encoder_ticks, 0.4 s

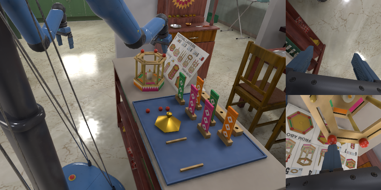R joints -4 39 57 -4 -73 8, 747 -188 1049, 40 -3 -92, 8 100 0, 0. L joints 27 17 96 0 -114 -27, 482 418 1044, 0 0 -100, 0 100 0, 94. Torso joints 845. Base. Camera -376 -631 1535, 72 38 -57, 49 -87 3
2008,2497,2702,2008,1213,2144,0,2352,2247,3142,2048,755,1744,94,845,0,0,2048

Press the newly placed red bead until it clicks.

2009,2503,2654,2008,1253,2145,0,2349,2251,3134,2047,757,1746,94,845,0,0,2048
